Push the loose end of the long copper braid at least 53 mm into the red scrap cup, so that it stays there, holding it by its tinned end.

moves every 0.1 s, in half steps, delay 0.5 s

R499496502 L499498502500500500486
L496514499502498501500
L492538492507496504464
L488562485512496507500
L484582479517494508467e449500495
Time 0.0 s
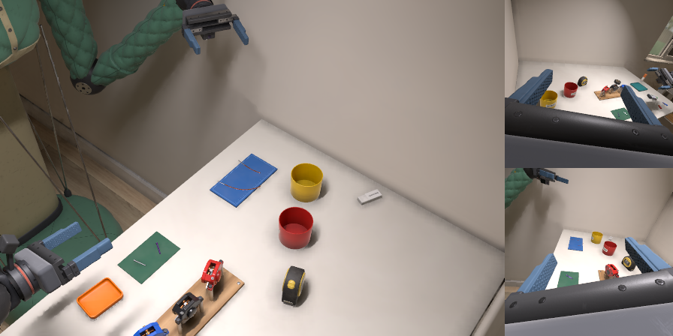C547 R428715407569507572568459439110e285755422 L483694527540507408408495460110e373775604

R501498504 L482592478520492507500e443500488
L479598477521492509475e443498486
L481598476520494511500e448496485
R499496502 L482598478520494511485e452496482
L484594477521492509500
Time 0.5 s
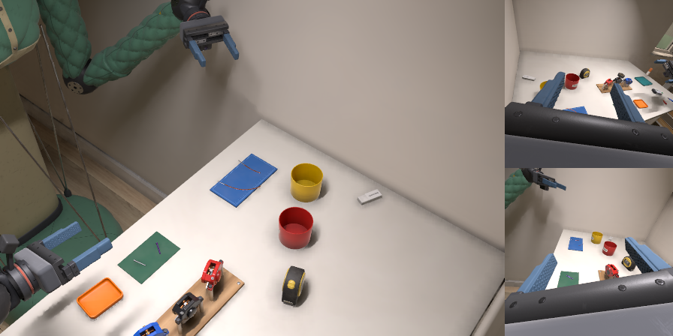C547 R428715407569507572568459439110e285755422 L482704524542515410410495457064e368775604

L484596473523492510500e474496505
L489592466522492511500e493498514
L494588462519492509500
L499576459519494507500
L500560463514494507500e512504476
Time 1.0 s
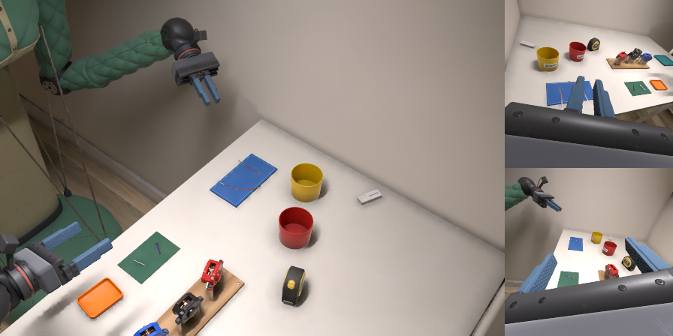C547 R428715407569507572568459439110e285755422 L476732517546535418414496450016e351774602

L500546471512496505500e514504484
L501534481510496506500e510502477
L501518489e506500478
L499506496
hold
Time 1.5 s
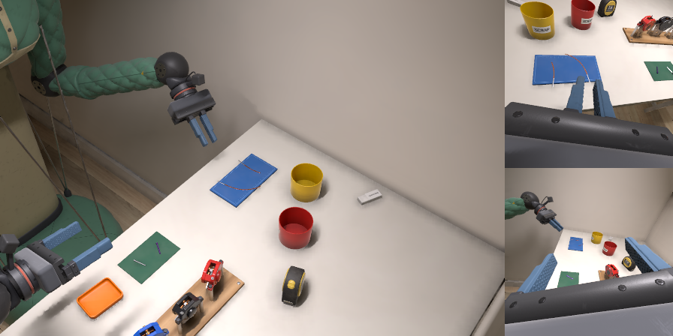C547 R428715407569507572568459439110e285755422 L475755506547554430417499444016e345774599

hold
hold
hold
L501496504
L502496506
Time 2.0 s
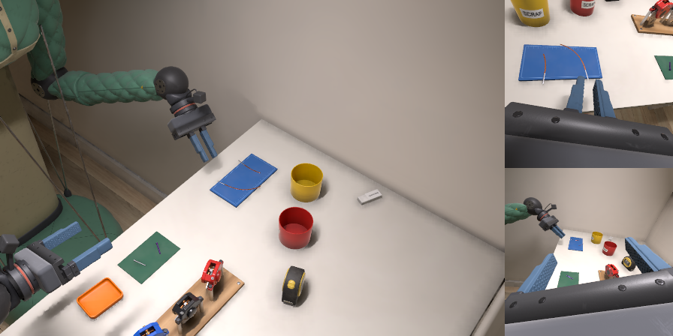C547 R428715407569507572568459439110e285755422 L475763502547559434419500441016e346774596

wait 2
L500498500
L508508490
L517520479499498498500
L522524473
L521524471
L519522476498498499500
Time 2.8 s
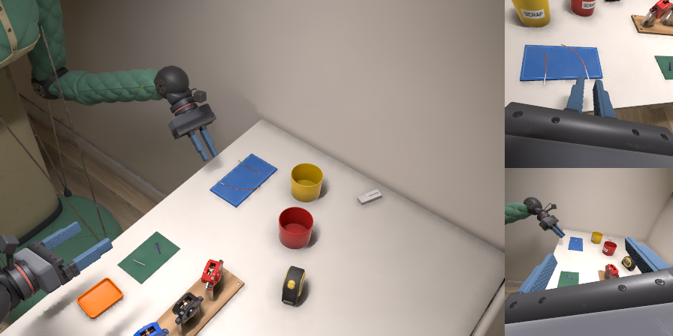C547 R428715407569507572568459439110e285755422 L475762502547559434419500441016e346774596

L516520481
L511516487
L508512490
L505510495
L502506499
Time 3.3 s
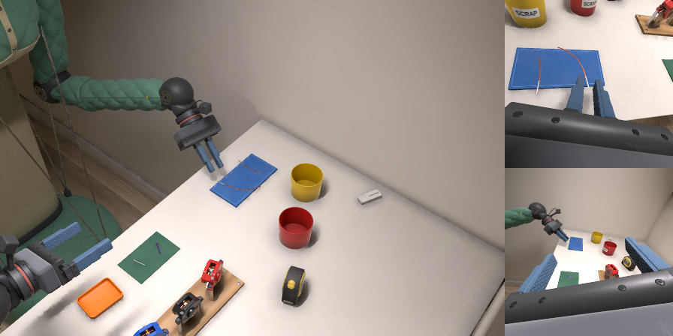C547 R428715407569507572568459439110e285755422 L480768496548558435419500441016e349775592

L501502502
L501502502
L501502502
L501504502
L501508502
